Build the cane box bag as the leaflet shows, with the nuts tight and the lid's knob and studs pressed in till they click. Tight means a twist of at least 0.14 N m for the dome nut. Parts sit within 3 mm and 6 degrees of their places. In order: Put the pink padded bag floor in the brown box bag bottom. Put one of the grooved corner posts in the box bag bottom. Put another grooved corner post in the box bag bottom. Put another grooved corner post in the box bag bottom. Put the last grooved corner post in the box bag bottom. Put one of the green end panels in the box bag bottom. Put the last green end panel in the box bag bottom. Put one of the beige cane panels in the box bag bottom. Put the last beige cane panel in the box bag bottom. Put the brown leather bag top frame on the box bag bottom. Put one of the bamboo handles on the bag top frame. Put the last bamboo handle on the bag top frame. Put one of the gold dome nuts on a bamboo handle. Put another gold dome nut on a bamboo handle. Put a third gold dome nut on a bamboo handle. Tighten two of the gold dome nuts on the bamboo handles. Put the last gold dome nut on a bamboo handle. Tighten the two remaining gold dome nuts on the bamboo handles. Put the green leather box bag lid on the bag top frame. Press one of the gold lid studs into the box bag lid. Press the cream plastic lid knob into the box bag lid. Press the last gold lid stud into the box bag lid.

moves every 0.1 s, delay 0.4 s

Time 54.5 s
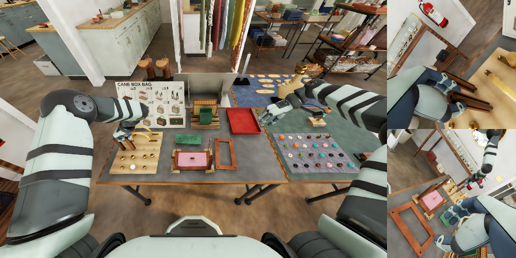C551 R579606350483599497402483486030t513518604i520561605m505561606r492533555e601545287 L410640354500600500600500501013t513474604i520448605m505448605r492466551e431547306 E500550

L538481498500532500500
L540482497499533500500
L539483497499533499500t501491498r500499499
L539482497500533499500e495485485
L538482497500532499500
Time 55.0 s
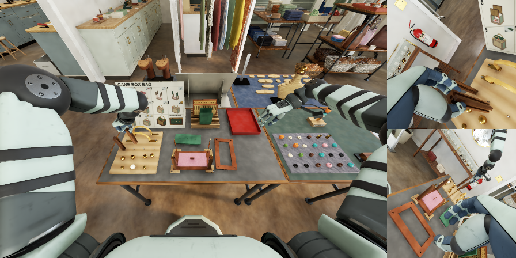C551 R579606350483599497402483486030t513518604i520561605m505561606r492533555e601545287 L421622353500600500595500469013t513474604i520448605m505448605r492465548e432530298 E500550

L539482497500533499500
L539483497500533500500
L539483497500533500500
L539483497500533499500
L538484497500532499500
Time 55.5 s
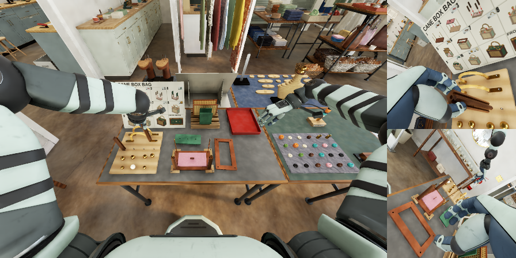C551 R579606350483599497402483486030t513518604i520561605m505561606r492533555e601546287 L443612352500600499559499419013t513474604i520448605m505448605r492464547e431520288 E500550

L538489497500532499500
L538495497500533499500
L538499498500533499500
L539500497500533499500
L539500497500533500500
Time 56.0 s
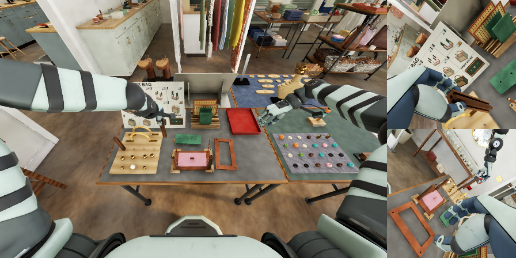C551 R579606350483599497402483486030t513518604i520561605m505561606r492533555e600546287 L465603351499600499499499400013t513474604i520448605m505448605r492464547e427516282 E500550

L539500497500533500500
L539500496500533499500
L538500496500533499500e514516520
L539499497500533499500e519518521
L539499497500533499500
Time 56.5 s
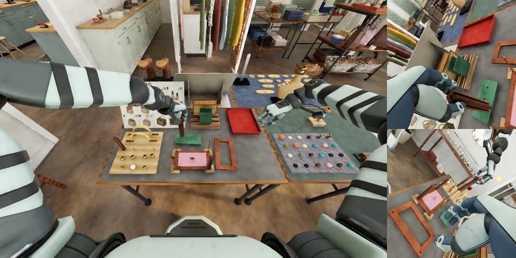C551 R579606350483599497402483486030t513518604i520561605m505561606r492533555e601546287 L487602350499600499440499420013t513474604i520448605m505448605r492464547e428519286 E500550

L537501497500531499500
L533504497500528499500
L523504497500520500500
L509501497500509500500
L500499498
